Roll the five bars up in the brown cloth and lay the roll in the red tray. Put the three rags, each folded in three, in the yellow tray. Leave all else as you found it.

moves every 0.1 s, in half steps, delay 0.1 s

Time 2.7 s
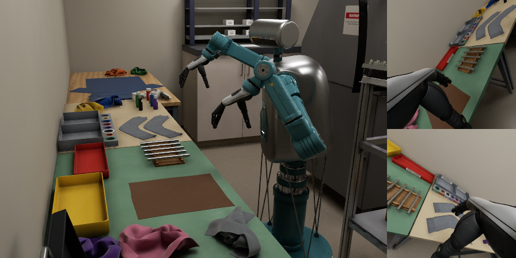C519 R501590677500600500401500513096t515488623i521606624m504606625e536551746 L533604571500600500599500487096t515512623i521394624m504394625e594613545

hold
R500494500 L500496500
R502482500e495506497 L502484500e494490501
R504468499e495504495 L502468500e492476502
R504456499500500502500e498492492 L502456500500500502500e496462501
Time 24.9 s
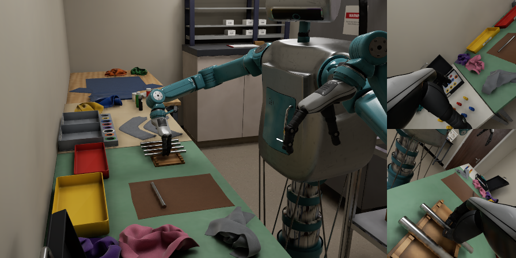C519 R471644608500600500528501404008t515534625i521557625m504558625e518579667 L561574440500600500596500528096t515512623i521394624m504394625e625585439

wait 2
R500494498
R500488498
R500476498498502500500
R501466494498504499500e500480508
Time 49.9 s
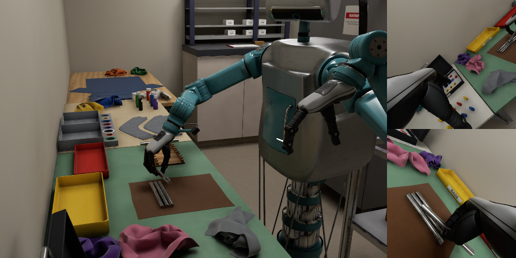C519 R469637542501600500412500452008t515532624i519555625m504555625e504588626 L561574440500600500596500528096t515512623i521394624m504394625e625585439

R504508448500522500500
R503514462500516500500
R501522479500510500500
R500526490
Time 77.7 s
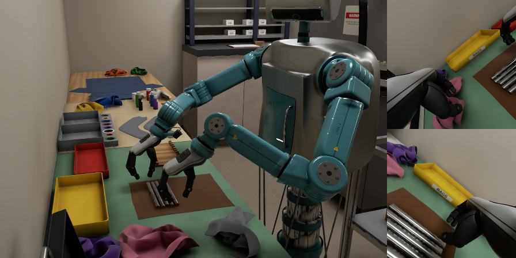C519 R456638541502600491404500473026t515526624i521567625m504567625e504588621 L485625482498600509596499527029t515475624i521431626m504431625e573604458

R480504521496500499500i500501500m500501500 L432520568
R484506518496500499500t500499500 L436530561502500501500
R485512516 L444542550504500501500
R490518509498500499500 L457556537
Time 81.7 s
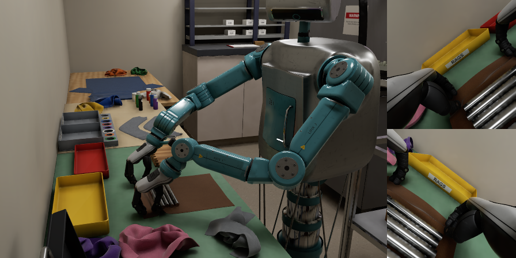C519 R453649547504599487404500473000t516544621i521554623m504559624e507592626 L465648503496599513596500527012t515467624i521440626m504439625e559608479

Ri500489496m500496499 L504502501t500496500i500506500m500504501
R504498501t502513494 L505502503t500496500i500506500m500504501
Ri499488495m500497499 Lt500496500i500506500m500505500
R502500500t503514494i498488495 L502502501t500496500i500506499m500505500
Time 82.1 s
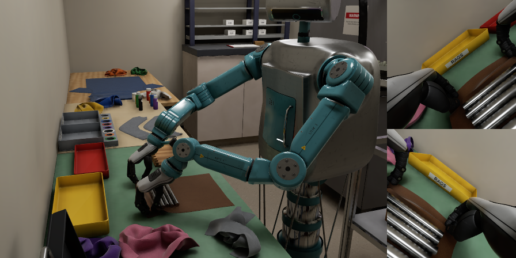C519 R454649548504599487404500473000t515547620i522554624m504554623e507592627 L466648503496599513596500527001t516462624i521447626m505445625e560608479

Ri498487495 Lt499496500i500506498m500505500
L502502500t499495500m500504500
Rt503515493m501497499 Lt500494500m500504501
Ri500486494 Lt500493499
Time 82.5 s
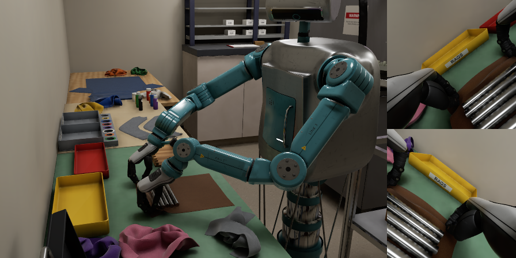C519 R454649548504599487404500473000t515547621i519554624m504553622e507592627 L466648503496599513596500527000t515460625i522450625m505451625e560609478

Lt501492498m500501500
Lt502482493i498511496m500503497
Lt503474488i497517492m500507495
Lt503473487i497520491
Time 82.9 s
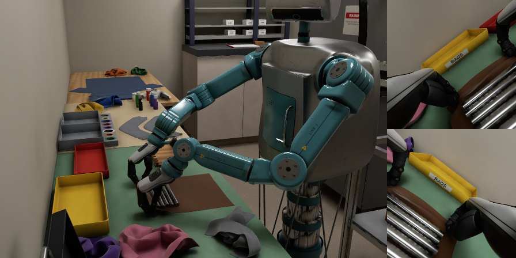C519 R454649548504599487404500473000t515547621i519554624m505553622e507592627 L466649503496599513596500527000t515456625i521448626m504453624e560609478

hold
Li496518492
Lt504476489m501506497
R500494502 L500494500i497519491
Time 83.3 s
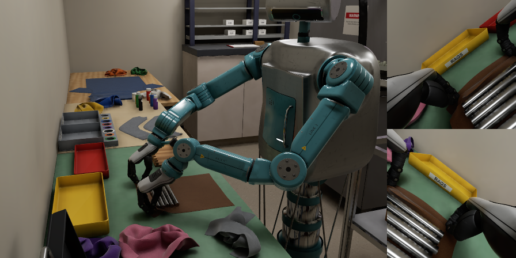C519 R454649548504599487404500473000t515547621i519554624m505553622e507592627 L466649503496599513596500527000t513453624i521450626m503454624e560609478

R502488501 L502486501
R504484501 L504482501m502506497
R504484501m500497499 L504484501
R504486501 L502486500i498519491
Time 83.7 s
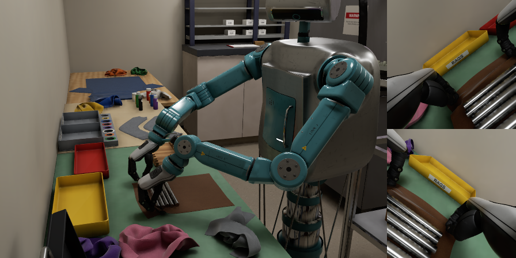C519 R455646548504599487404500473000t515547621i519554624m505553623e507591628 L467646503496599513596500527000t513453624i521450626m503454624e560609478

R504486499t501496504i502498501m499500503 L502486500
L502490501t502504501i500500499m501496501
Rt500498503i502497501m500498502 Li499499500
R500500500t501504498i500495498m500498499 L500500500
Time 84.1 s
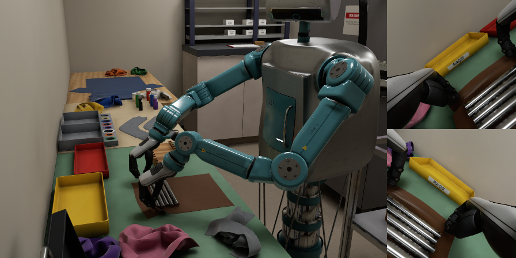C519 R455644548504599487404500473000t515543625i521554626m504553625e506591629 L467644504496599513596500527000t514454624i522448626m504452624e560608477

Rt502516493i499488495m500494497 Lt501497498i499505498m500499500
Rt502519492i499486494m500494497 Lt500500499i500504499m500499501
Rt501511496i499492497m500497499 Lt500500499
Rt501502499i500497499m501500500 Lt500499499
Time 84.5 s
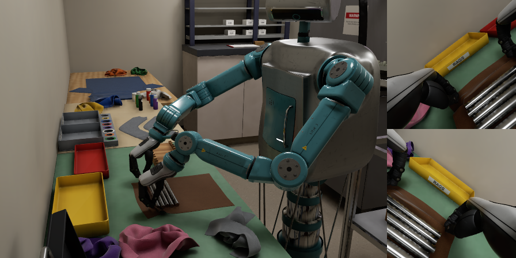C519 R455644548504599487404500473000t514545623i522552625m504550624e506591629 L467644504496599513596500527000t515455624i522447626m504452625e560608477

Ri500498499
Rt501502499
Rm500499500
Lm499498501
hold
Lt500499499
Li500502499
Lt500499499
R500500500502500500500t500501500i500499500m500501500 L500500500500500498500t500501500i500500499m500497501
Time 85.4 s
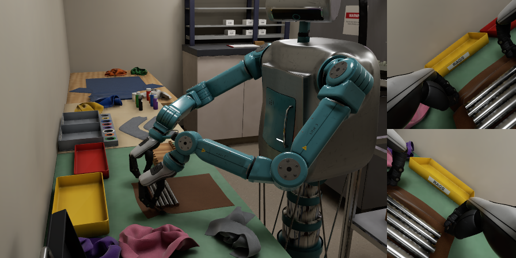C519 R455644548504599487404500473000t515543624i522553625m504551625e506591629 L467644504496599513596500527000t514456623i522448626m503451625e560608477

R499498502503500497500t500491501i500508501m500509501 L502500500499500494500t500511501i501491501m499490501
R497498503507498494500t500479501i501516501m500522502 L503498497498502492500t500523501i501480501m498478501
R497498503507498494500t500475500i499519500m500523500 L503498497496502493500t500525501i500478501m500477500
R497498503507500494500i499517499 L503498497496500491500i499483499m501484499
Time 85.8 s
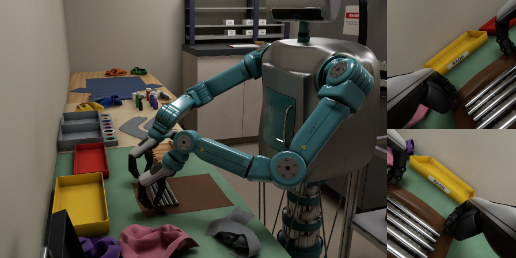C519 R455644548506599490404503473009t515536625i522560626m504560626e505590628 L468644503500599513596497526010t514466624i523440626m502441626e559607478

R497500503506500492500 L504498499498500490500t500508500i498491499m502492499
R497498503506500492500t500497500i499504500 L504500499498500490500
R497498503507500494500 L503500497496502491500i499499500
R497498503509500494500 L503498497496502491500t501500500
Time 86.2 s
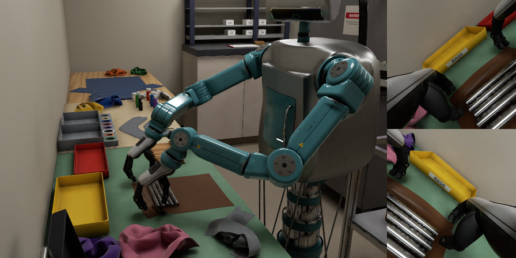C519 R454643549511599494404509473043t515518624i521576625m504575625e504588625 L469643503507599510596491526044t514483624i522423626m504424625e557606478

R497500503509500494500 L503498497498500490500t501499500i500501500
R497498503507498494500 L504498499498500492500m500501500
R497498503507500494500 L504498499498500492500
R497498503507500494500 L503500497496500491500
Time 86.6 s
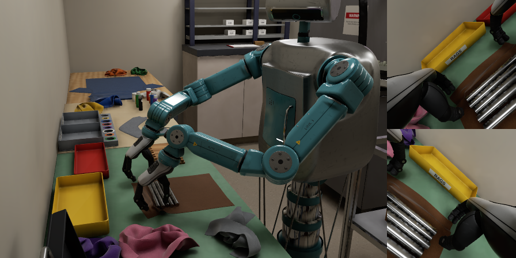C519 R454643550516599500405515473043t515517624i521576626m504576625e503586622 L470643502513599508595485526044t515482624i521424626m504424625e555604479

R497500503507500494500 L503500497496500491500
R497504503505500495500 L501504498498500492500
R499512502503500497500 L502512500
R500518500 L500520500
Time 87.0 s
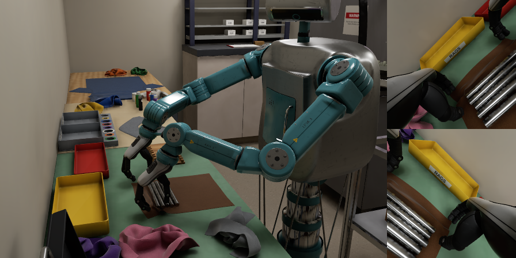C519 R453643551520598505406520474043t515517624i521576626m504576625e503585619 L471643501520598506594480526043t515482624i521424626m504425625e552602480

R500522500 L500522500
R498518500 L495516497
R496508499 L489508496
R493502498 L483502496
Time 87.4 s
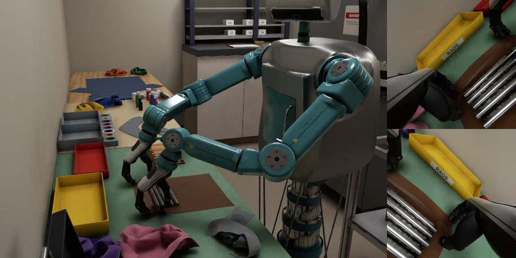C519 R453647551520598506406521474043t515517624i521575626m504576625e503586618 L471647501520598506594479526043t515482624i521424626m504425625e553603481

R493502498 L482502494
R493502498i501502500 L482502494
R491502498 L483502496
R494502499499500504500 L485502497499500504500i499498500
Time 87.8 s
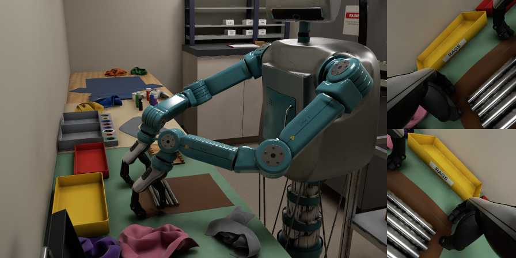C519 R452647551520598505406521474042t515517624i521574625m504576625e503586617 L467647500520598506594479526042t515482624i521425626m504425625e550601482

R498504500496500511500 L493504498496500511500
R502506501496500517500i500502500 L501506498494500518500
R504508501495500522500 L504508501493500522500
R504508501493500522500i500502500 L504508501493500522500i500497500m500499500
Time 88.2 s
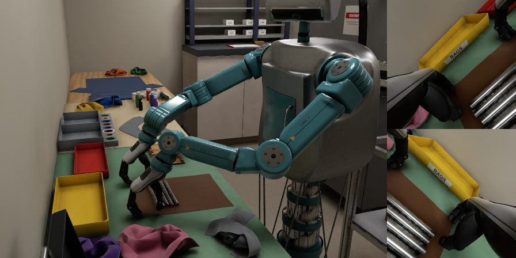C519 R451648550512599503404513473043t515517624i521576625m504576625e504588619 L465648500513599504596487527042t515482624i521425625m504425625e552602481

R504508501493500522500 L504508501493500522500
R504508501496500517500e507510519 L504508501496500517500i501497500
R502506501498500509500e502502510 L502506500498500509500
Rt501500500i500499500 L500506500i500501500
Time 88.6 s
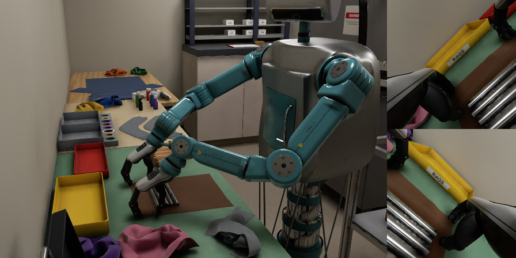C519 R451648550497600499404497473044t514518624i521577625m504575625e506591624 L465649500497600499596503527043t515482624i521423625m504424625e558607479

R500508500 Li500502500
hold
Rt502500500
R498506500501500496500 L500506500501500496500t501500501
R500506500502500493500t501501500i500499500 L500506500502500493500t500499500i500501500m500501500
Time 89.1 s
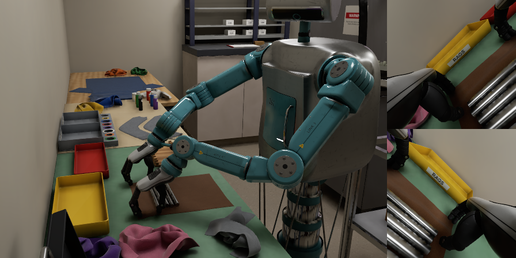C519 R451648550496600499404496473043t514518624i521576625m504575625e506590625 L465649500496600499596504527043t515482624i521424625m504424625e558608479

Rt501507500i500495500m500498500 L502504500t501494500i500504500m500502500
R504504501t501515498i499490499m500495499 L504504501t501486498i500509499m500505499
R505504503t502524495i499485497m500491498 L504504501t502477495i499515497m500508498
R503504503t502524493i499484496m500490498 L504504501t502476493i499516496m500510498
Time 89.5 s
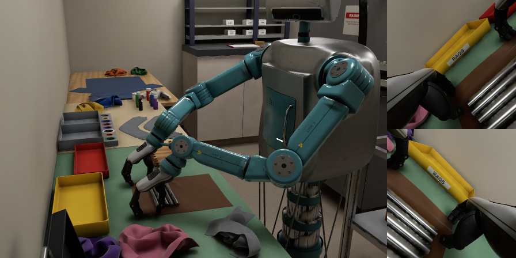C519 R452649550499600500404499473034t515523624i521572625m504574625e505590624 L466649500499600500596501527035t515477624i521428625m504426625e558607479

R502502501t501514496i500490498m500492499 L504502501t501485495m500508498
R504500501t500503500i500496500 L504500501t500496500i500504500m500505500
R504500501t499495503i500501501m500498501 L504500501t499505503i500499502
R504500501t499494503i500502501 L502500501t499506503i501498501m500501501
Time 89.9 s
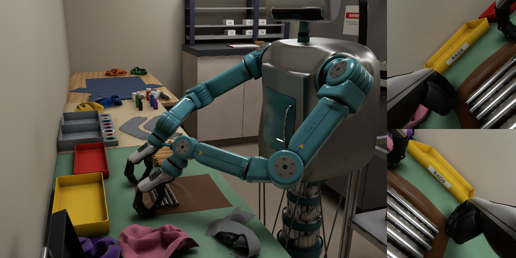C519 R453649551499600500404499473001t517544619i520557622m504563623e506590625 L467649500499600500596501527002t517456619i520442622m504436623e559608479

R504500501t499492503i500504502m500501501 L502500501t499506502i501498501m500501501
R504502501t499490503i501506502m500502501 L504500501t499504502
R504502501t499490503i501506502 L504500501t499505502i500497501m500499501
R504502501500500500500t500495502i501503501m500500501 L504502501t499505502i500496501m500498501
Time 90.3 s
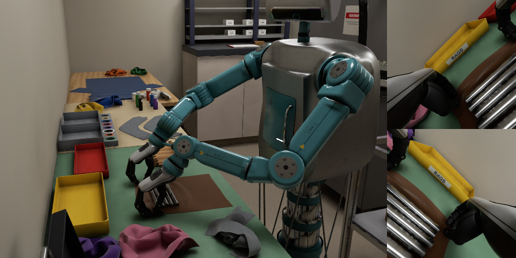C519 R454649551499600500404499473011t515536623i521561624m504563624e506591625 L468649500499600500596501527009t516463622i521440624m504438624e559608479

R504504501t500496501i500501501 L504502501t500500501i500499500m500500501
Rt500497501 Lt500497500i500501500m500501500
R502504501500500500500t500496501 Lt500498500
hold
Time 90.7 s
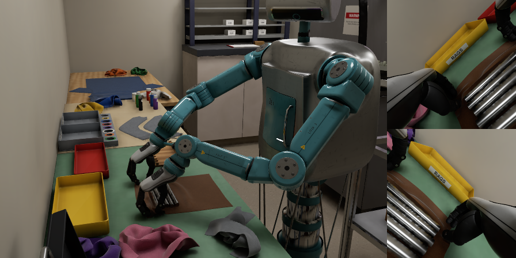C519 R454649551499600499404498473017t515532624i521564626m504564625e506591626 L468649501499600500596501527011t515464623i521438624m504437625e560608479

Lt500501500
Rt500497501i500499500 Lt500502501i500499501
R498504500503500495500 L500502500501500496500t500503501
R496502499506500484500t500496501 L496500499505500485500
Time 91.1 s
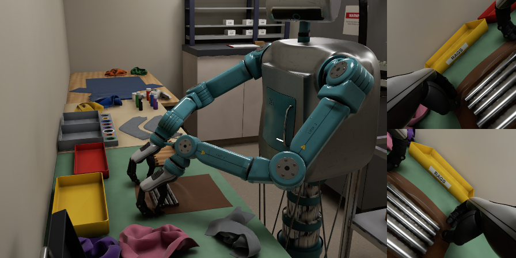C519 R454649551499600499404499473017t515531624i521563626m504563625e506591626 L468649501499600500596501527010t515463623i521439625m504438625e560608479

R494500499508500473500 L493500498506500474500
R494500499507500470500t500500499 L493498498507500470500
R495500497506500474500i500502499m500501500 L494498499506500474500t500501500
R497500497504500483500 L494498499505500485500t500502500i500498500m500499500
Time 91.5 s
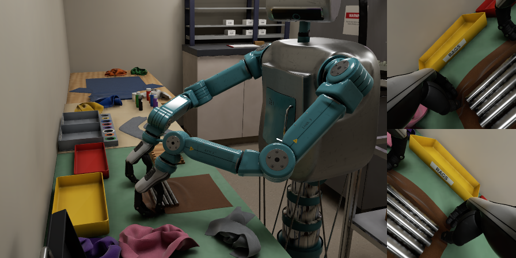C519 R454648551517598504405517474019t515528625i521562625m504563625e504588621 L468648501517598504595482526012t515466624i521439625m504438625e553604481

R498500499t500498500i500506500m500503500 L496500499502500493500t500506500i500495500m500496500
R496500499m500504500 L496500499t500507501m500496501
R494500499500500502500t500496500i500507500m500506500 L496498499t500506500i500494501m500496501
Ri500507501 L496500499499500502500t500504500i500494501m500497501
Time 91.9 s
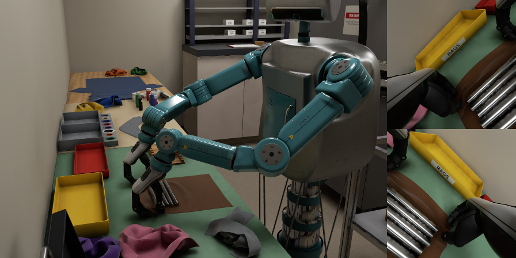C519 R453648551522597506406523474024t515527624i521566625m504566625e503586617 L467648501522597506594477526022t515472625i521435625m504434625e550600483

R496500499500500502500t500496500i500508501m500504500 L496500499499500504500t500504500i500493501m500496500
R496500499499500504500i500507501 L496502499t500504500i500493501m500496500
R496502499t500496500i501508500m500503500 L495502497500500502500t500504500i500493500m500496500
R496502499499500502500i501506500 L496502499499500502500t500503500i500492500m500497500
